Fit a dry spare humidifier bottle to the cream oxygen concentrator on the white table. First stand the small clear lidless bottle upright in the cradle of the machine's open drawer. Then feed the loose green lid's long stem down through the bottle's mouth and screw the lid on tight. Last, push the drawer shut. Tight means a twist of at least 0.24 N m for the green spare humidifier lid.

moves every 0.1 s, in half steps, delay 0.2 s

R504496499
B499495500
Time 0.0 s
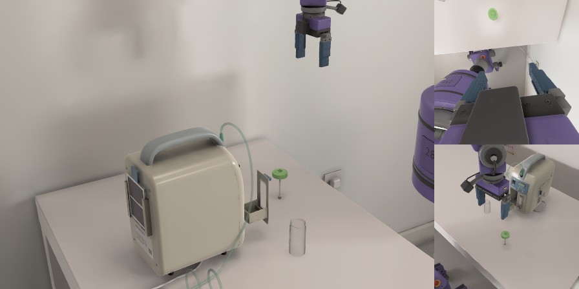C525 R563639681500600500447500585094e610540671

B498482500
R501500504 B497466500
B495455500
B495453500
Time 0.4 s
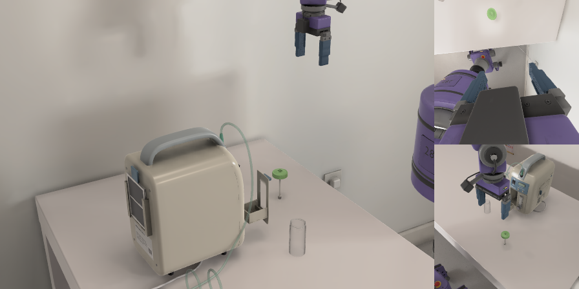C525 R563638683499600501447499585094e608540674

B496460501
B497474501
hold
hold
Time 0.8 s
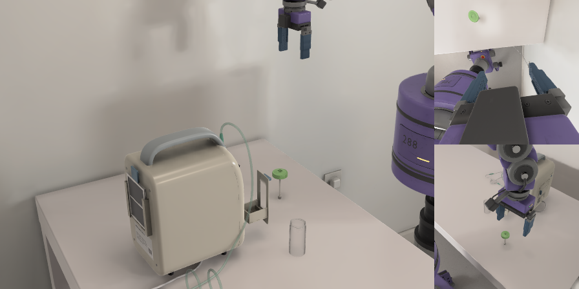C525 R551640704500600499447501585094e599540692

hold
hold
hold
hold
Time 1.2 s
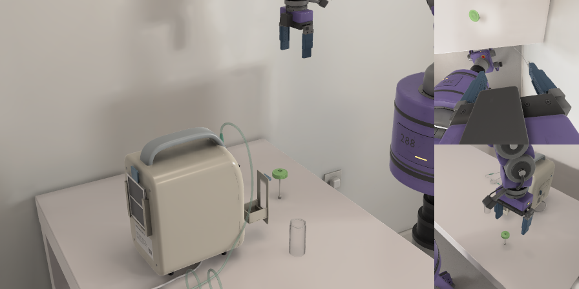C525 R554638700499600501447499585094e601538691

R498510490498500500474 B500500500
R501520463
R499532435500500502500
R498542419499500504500
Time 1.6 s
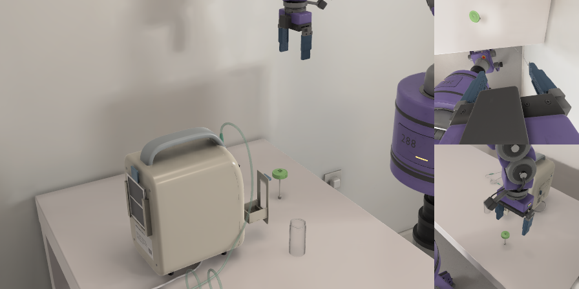C525 R553641700500600499447501585090e599540692

R498550411
R496548409497500505500
R496550407497502505500
R497552407497502505500
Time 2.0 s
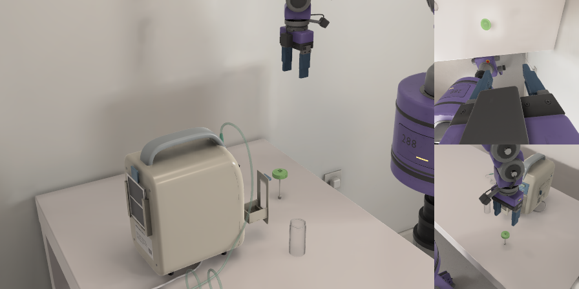C525 R551651682498600499447500585068e594543682

R496550407497500505500
R497552407497500505500
R497552407497500505500
R497552407497500505500
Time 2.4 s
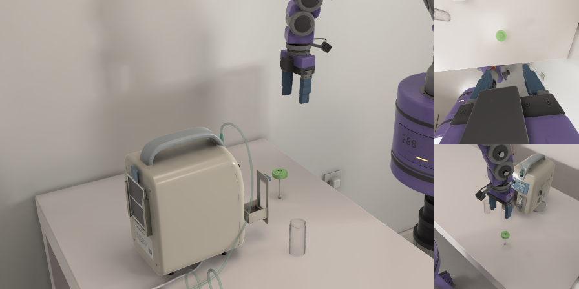C525 R549662662495600498447499585068e587549668

R496550407495500505500
R493550405
R496552407497500505500
R496552407497500505500
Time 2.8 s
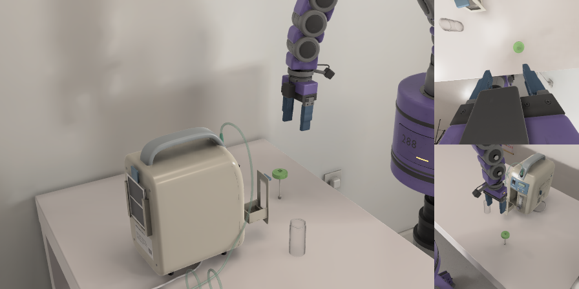C525 R548674642493600496448500585068e579557653

R494550407495500505500
R496552407495500505500
R493552405
R495552405497502505500
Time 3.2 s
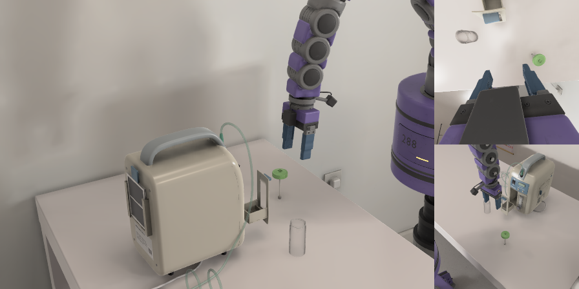C525 R546686622491599494448500585068e574567636

R498554409497500505500
R496550409495500505500
R494548411
R494544420497500505500
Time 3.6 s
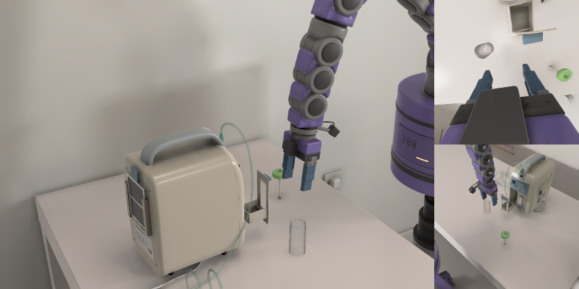C525 R545698602488599493448500585068e571578617

R496534440497500505500
R498518460
R498506482
R501500496
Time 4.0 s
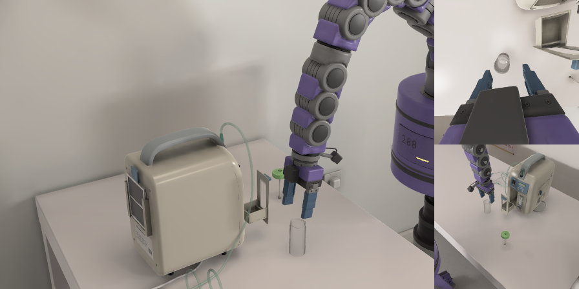C525 R543708586486599492449500586068e571589603

hold
hold
hold
hold
hold
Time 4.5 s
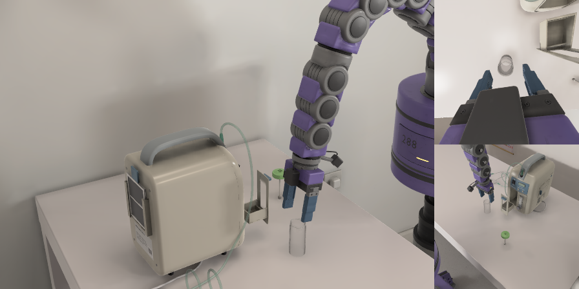C525 R543708585486599491449500586068e571590601

R503496504
hold
R500496502
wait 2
R502514502
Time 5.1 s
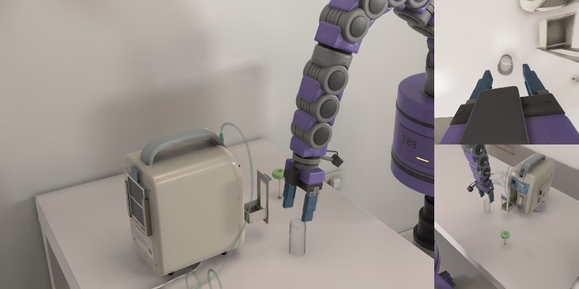C525 R544708585486599491449500586068e571590601

R504530499
R502542498
R502542498
R500534500
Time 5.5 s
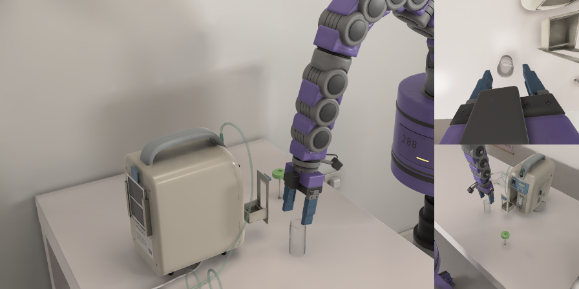C525 R544711585486599491449500586068e570593601

R498526500
R498514500
hold
hold
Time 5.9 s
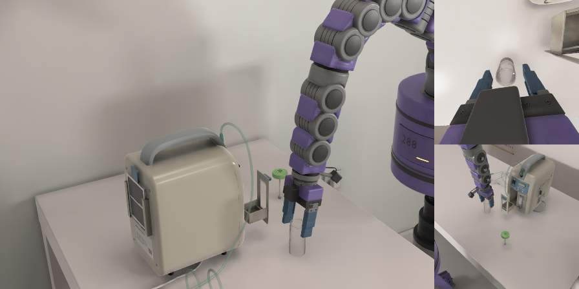C525 R543720584486599491449500586068e568600599

hold
R500498500500500502500
R502498500
hold
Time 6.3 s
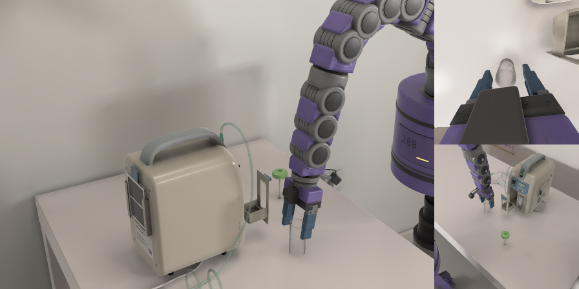C525 R543720584486599491449500586068e568601599

hold
hold
R500496502500500500460
R500496502500500500460
R500496502500500500460
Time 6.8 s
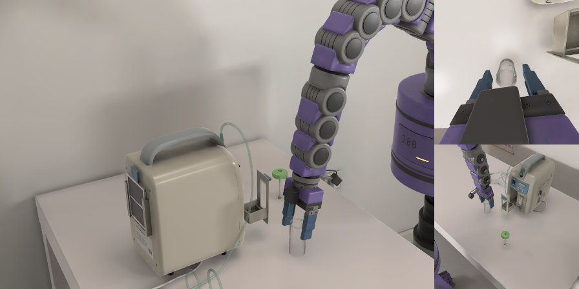C525 R543721584485598491449500586068e568601598

R502498502500500500460
R502498502500500500460
R500498502500500500461
hold
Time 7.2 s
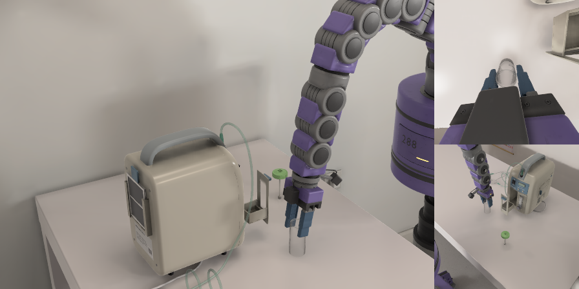C525 R543720584485598491449500586039e568601598

hold
R502488500
R502470502
R500444502
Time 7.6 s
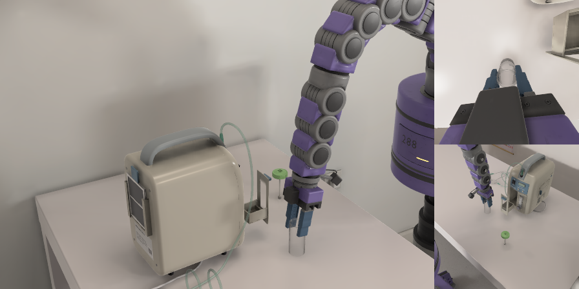C525 R543720584485599491449500586038e568601598

R500420502
R500402502500500500500
R499398506
R488396511
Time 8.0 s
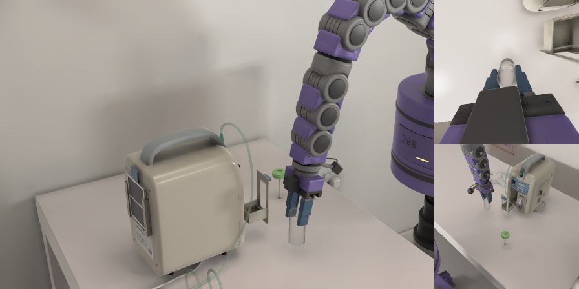C525 R543710584484598491449500586038e571591600

R477400517
R464402522
R457410531
R446418537
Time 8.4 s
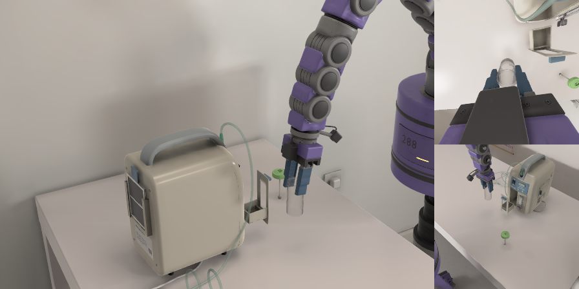C525 R541688585484598491448500586038e576573605

R437428541
R431452544
R428482547500500500500
R435498544
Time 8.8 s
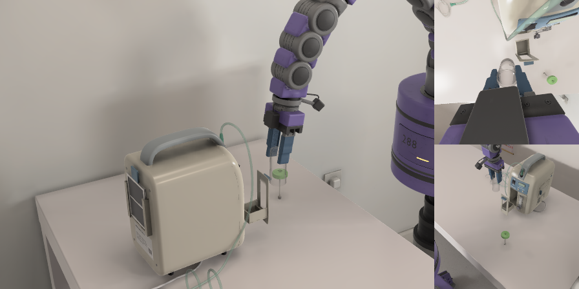C525 R530671593485598491448500586038e574563615

R455502531
R477500519
R493500507
hold
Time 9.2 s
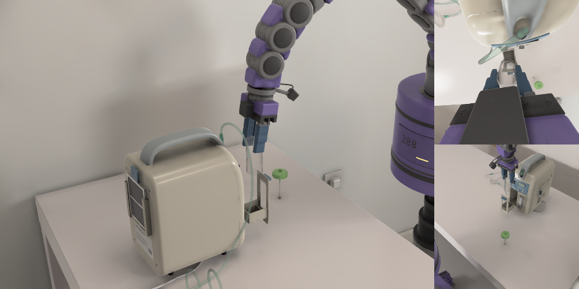C525 R516669601485598491448500586038e566565623

hold
hold
hold
R504498499
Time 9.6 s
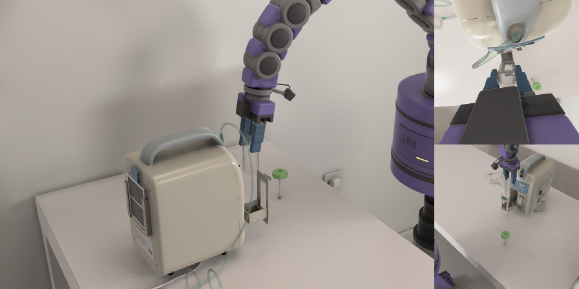C525 R515669602485598491448500586038e565566623

hold
R504496499
R504496499
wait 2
R502514500
R502534500
R502550500
